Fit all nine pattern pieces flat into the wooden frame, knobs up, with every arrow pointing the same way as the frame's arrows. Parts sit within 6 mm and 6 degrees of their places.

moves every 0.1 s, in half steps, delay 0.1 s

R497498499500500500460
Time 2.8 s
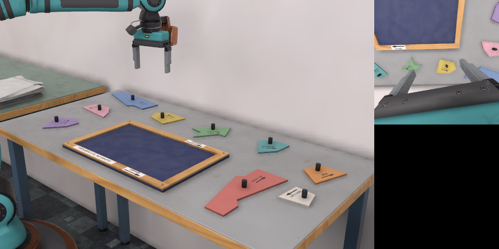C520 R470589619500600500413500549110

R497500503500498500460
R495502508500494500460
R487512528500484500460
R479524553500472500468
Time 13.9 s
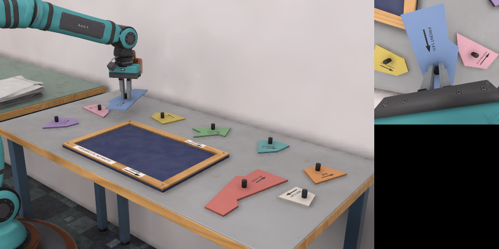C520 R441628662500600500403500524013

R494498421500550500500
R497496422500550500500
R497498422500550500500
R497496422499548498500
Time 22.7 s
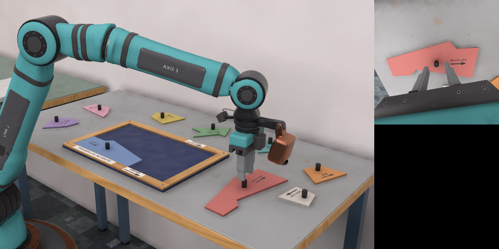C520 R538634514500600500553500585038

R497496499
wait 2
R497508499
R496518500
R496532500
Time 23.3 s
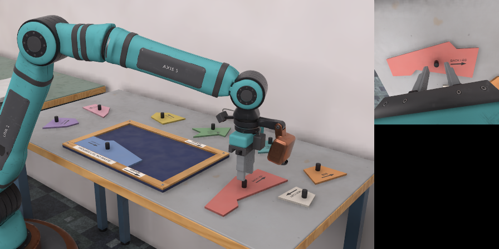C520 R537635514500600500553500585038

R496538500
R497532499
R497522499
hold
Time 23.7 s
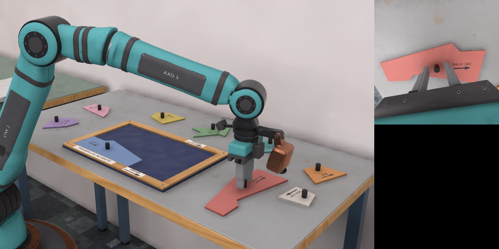C520 R537641514500600501553500585038

hold
hold
R498498501500500500462
hold
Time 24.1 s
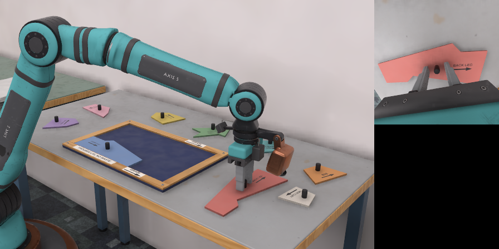C520 R537642514500600500553500585037

hold
R497496499
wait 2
R497484499
R496470501
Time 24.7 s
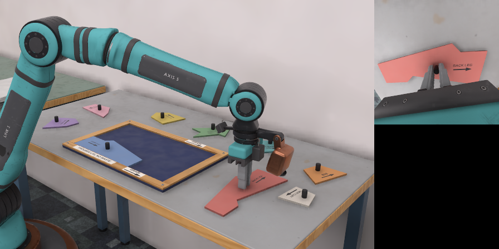C520 R537642514500600500553500585013

R491446505500506500500
R480428514500512500500
R459428532500526500500
R438440551499536498500
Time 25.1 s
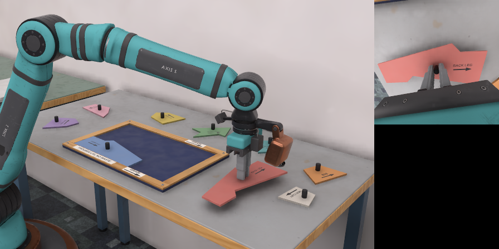C520 R536634515500600500557500582013

R419462569500544500500
R409480577500548500500
R404490581500550500500
R402496581500550500500
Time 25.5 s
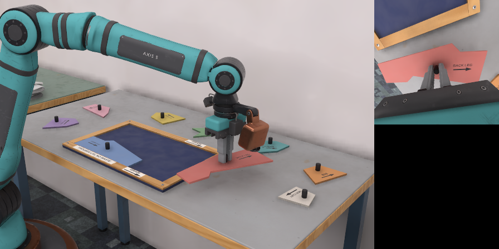C520 R523628526500600500575500566013

R403496583500550500500
R403496583501550502500
R403496583501550502500
R402496581501550502500
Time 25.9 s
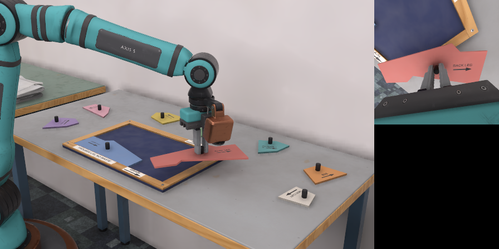C520 R508628539500600500591500542013

R400496582500548500500
R402496581500548500500
R403496583502548499500
R403496583502550499500
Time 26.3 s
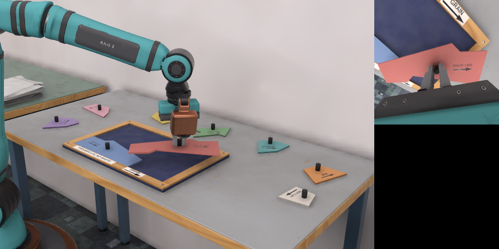C520 R492628553500600499599500515013

R403496583503550501500
R402496581501550502500
R402496581501550502500
R402500581500550500500
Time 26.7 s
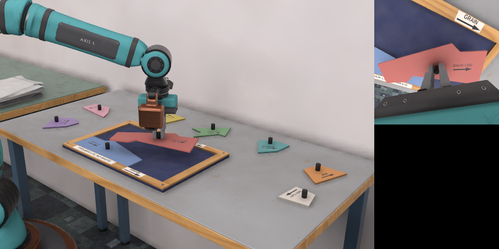C520 R476628567500600500599500486013

R404510581500550500500
R411524576502548499500
R429538561503542501500
R448544545503532501500
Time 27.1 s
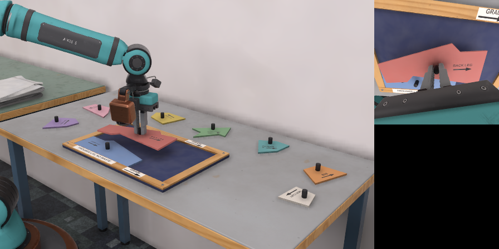C520 R461631579501600500591499459013

R469534526501520502500
R485520512
hold
hold
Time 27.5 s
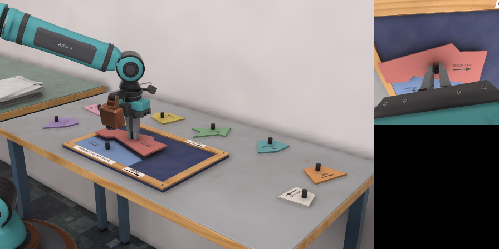C520 R456636584500600500586500449013

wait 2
R497500499
R497504499
R497508499
R497510499
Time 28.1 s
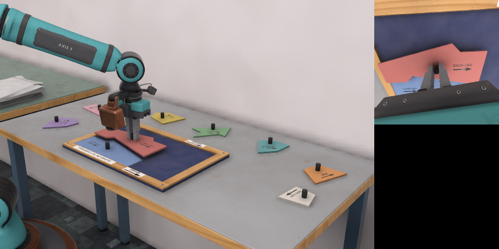C520 R456637584500600500586500449013

R497510497
R494508496
R492506495
R492502495
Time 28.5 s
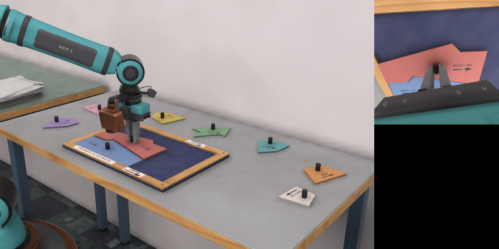C520 R456639584500600500586500449013

hold
hold
hold
R497500499500500500525
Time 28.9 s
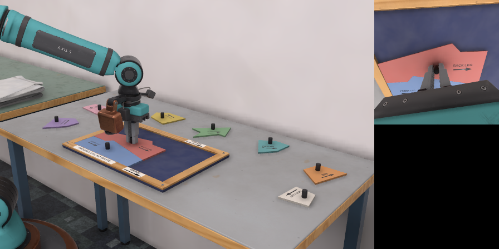C520 R455640583500600500586500448013

hold
hold
R497498499
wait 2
R497490499500496500500
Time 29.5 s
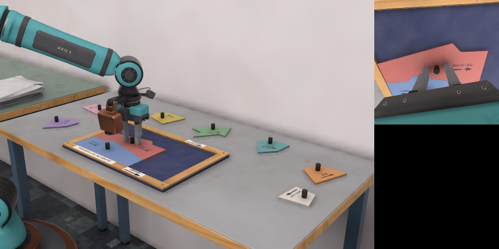C520 R455640583500600500586500448038

R498478501500492500500
R500460506500484500500
R505448519500476500500
R514450548500468500500
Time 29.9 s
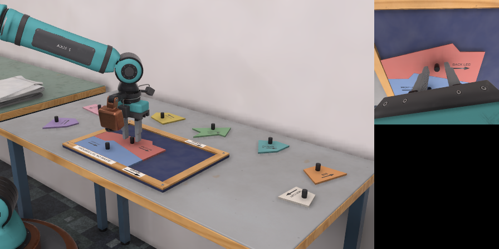C520 R455636583500600500588500453038

R524460581500464500500
R534476609502464499500
R540488624502464499500
R543494631502464499500
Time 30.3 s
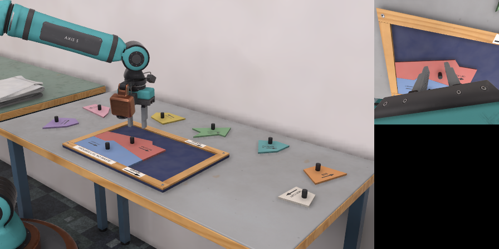C520 R460630597500600500596500471038

R542496636502464499500
R543498638502464499500
R543500638502464499500
R543504638502464499500
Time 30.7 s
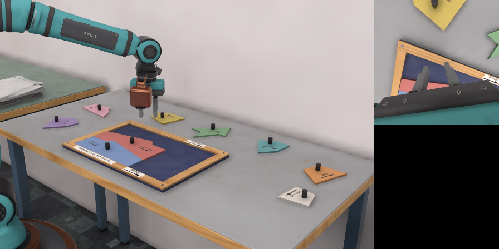C520 R467630618500600500600500492038

R542510636502464499500
R538516625502466499500
R532520608502468499500
R521516573502476499500
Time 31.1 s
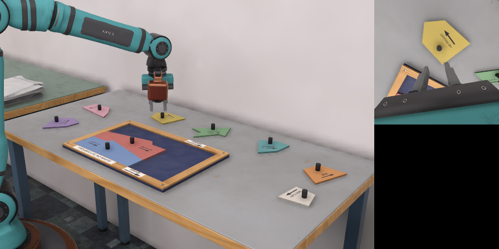C520 R474632640500600500599500512038

R512508543
R504502518502494499500
R500498506
R499498503500498500500
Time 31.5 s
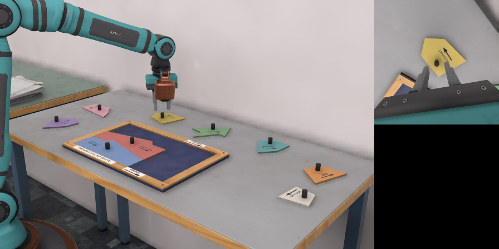C520 R476634647500600500598500520038

hold
hold
hold
R497508499
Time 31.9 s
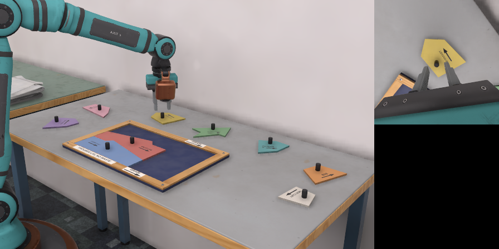C520 R476634648500600500598500521038

R497520499
R497534499
R498540501
R497532499
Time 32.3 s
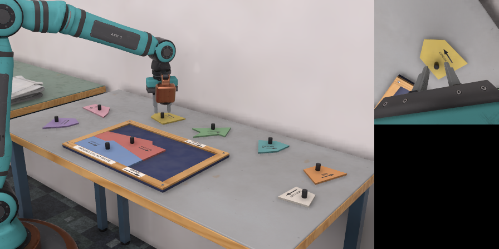C520 R476638648500600500598500521038

R497520499
R497508499
hold
hold
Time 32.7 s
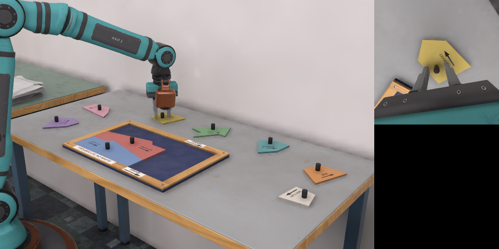C520 R476642648500600500598500521038

R498498501500500500462
hold
hold
hold
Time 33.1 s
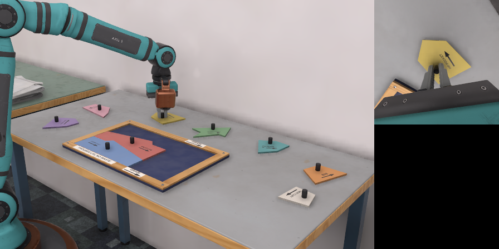C520 R476642648500600500598500521013

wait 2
R497486499
R497470499
R497444497500494500500
R496426495499488498500
R493426492499474498500
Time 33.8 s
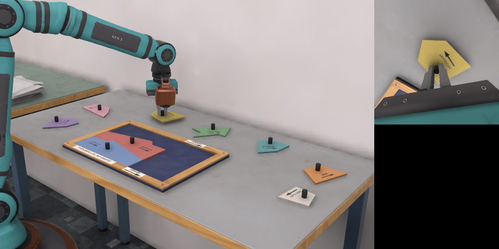C520 R476638648499600500598500521012

R489442489502464499500
R488464485500454500500
R487482483500452500500
R485492482500450500500
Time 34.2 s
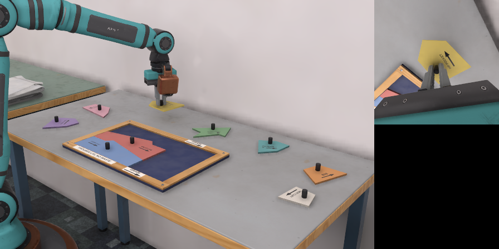C520 R475628646500600500592500538012

R483496483500450500500
R485496482500450500500
R485496482500450500500
R485496482500450500500
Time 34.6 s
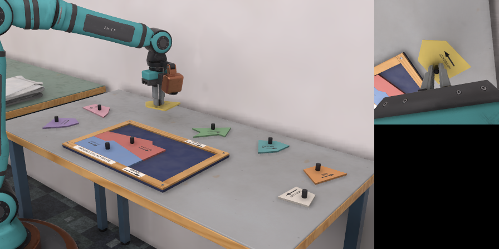C520 R473628643500600500578500563012

R485496482500452500500
R485498482502452499500
R485498482502450499500
R485498482499450498500
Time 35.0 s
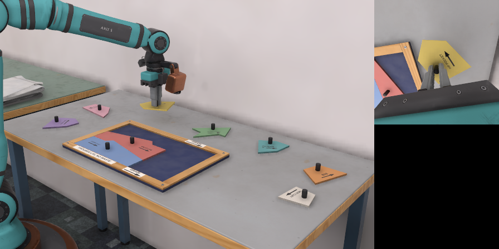C520 R471628641500600500557500582012

R487496481499450498500
R486496484500450500500
R485496482500450500500
R485496482500450500500
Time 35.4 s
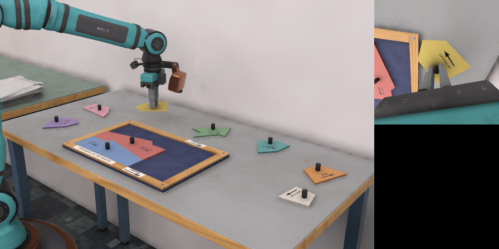C520 R469628638500600500532500595012

R485496482500450500500
R485496482500450500500
R486498484500450500500
R485498482500452500500
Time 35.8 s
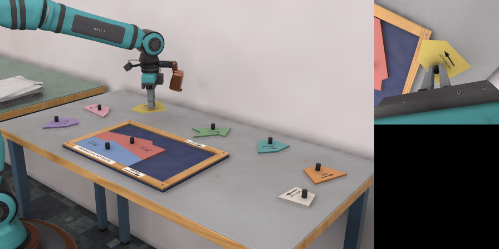C520 R467628635500600500503500600012

R485498482500452500500
R485496482502450499500
R485496482502450499500
R485496482500450500500
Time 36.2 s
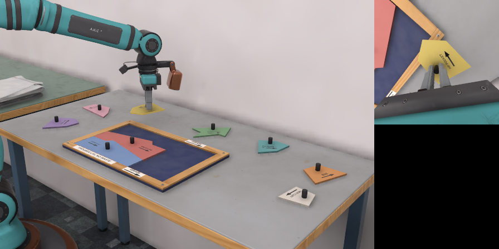C520 R465628632500600500476500597012

R487498481500450500500
R487498483500450500500
R485498482500450500500
R485496482500450500500
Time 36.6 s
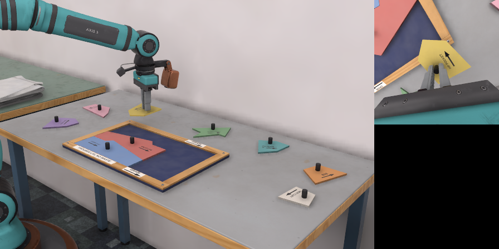C520 R463628630500600500449500586012

R485496482500450500500
R485496482500450500500
R486498484500452500500
R485498482500452500500
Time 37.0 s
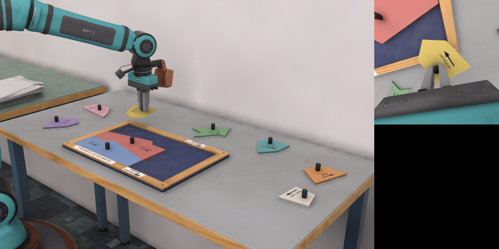C520 R461628627500600500427500568012

R485498482500450500500
R485496482500450500500
R485496482500450500500
R485496482500450500500
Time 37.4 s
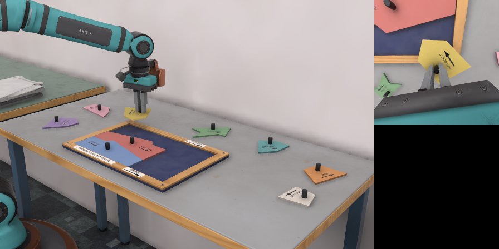C520 R459628624500600500411500545012

R485498482500450500500
R485498482500450500500
R487498481500450500500
R487496481500450500500
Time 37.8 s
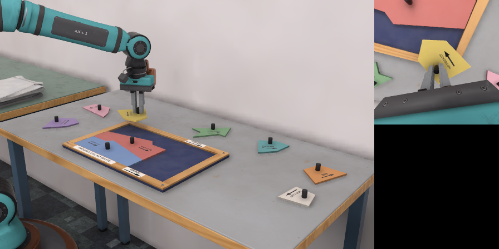C520 R456628621500600500402500518012

R485496482500450500500
R486496484500452500500
R486500484500452500500
R487514483500450500500
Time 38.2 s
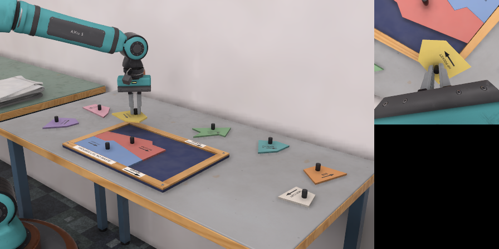C520 R454628618500600500401500489012

R487528483500452500500
R488540485500458500500
R492544490500468500500
R493534494500480500500
